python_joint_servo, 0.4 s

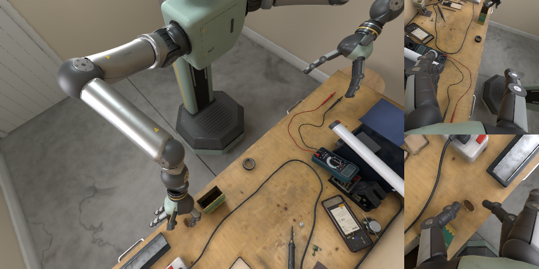R joints -31 124 13 101 -55 -4 -103, 561 -566 43, 34 -34 -88, -70 -71 0, 41, tips 0 -31 145, 23 101 130, 0 28 147, -23 98 133. L joints 88 44 -53 94 -78 27 165, 570 79 242, 8 -78 -62, -98 -18 10, 126, tips 0 76 145, 23 -74 147, 0 -74 147, -23 -74 147. Torso joints 515. Camera 673 -487 769, -40 23 -89, 64 76 -9
right.servo_j([-0.533, 2.169, 0.219, 1.770, -0.956, -0.070, -1.803])
right.gripper.move(0.041)
right.move_thumb(0.000, -0.031, 0.145)
right.move_index(0.023, 0.101, 0.130)
right.move_middle(0.000, 0.028, 0.147)
right.move_ring(-0.023, 0.098, 0.133)
left.servo_j([1.532, 0.772, -0.930, 1.643, -1.367, 0.476, 2.877])
left.gripper.move(0.126)
left.move_thumb(0.000, 0.076, 0.145)
left.move_index(0.023, -0.074, 0.147)
left.move_middle(0.000, -0.074, 0.147)
left.move_ring(-0.023, -0.074, 0.147)
torso.move(0.515)

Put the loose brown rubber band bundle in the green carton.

right.servo_j([-0.532, 2.135, 0.198, 1.785, -0.889, -0.076, -1.912])
right.move_index(0.023, 0.102, 0.129)
right.move_ring(-0.023, 0.103, 0.129)
left.servo_j([1.532, 0.771, -0.931, 1.641, -1.367, 0.476, 2.876])
